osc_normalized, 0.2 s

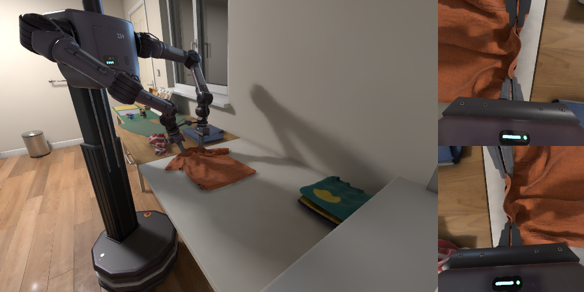R 282 206 843, 17 28 -95, 85 -53 0, 3. L 345 307 843, -2 -15 -99, -85 53 -6, 3. Base. Camera 903 -649 1305, -38 84 -39, 91 41 -1

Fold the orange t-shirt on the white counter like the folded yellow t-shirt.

[-0.002, 0.002, -0.023, 0.000, 0.000, 0.000, 0.92, -0.001, -0.001, -0.021, 0.000, 0.000, 0.000, 0.92, 0.000, 0.000, 0.000]
